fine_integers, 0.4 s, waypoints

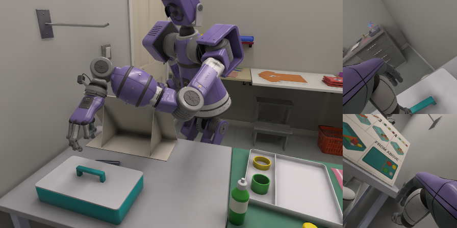R 280 -304 813, 61 22 -76, 72 26 65, 22, tips 15 28 124, 23 66 125, 6 66 125, -10 40 66. L 620 193 1033, 0 -1 -100, -81 -58 1, 59, tips 15 -9 124, 24 -84 125, 6 -84 125, -10 -40 66. Base. Camera 783 827 1388, -56 -72 -40, -79 61 2
28038,-30382,81331,15112,21468,7880,2242,1488,2830,12429,2330,6562,12488,624,6581,12481,-984,4002,6625,62011,19336,103266,27883,-14273,13,5949,1484,-937,12420,2399,-8375,12517,601,-8396,12526,-984,-4021,6602,0,0,0

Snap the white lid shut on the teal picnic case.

done
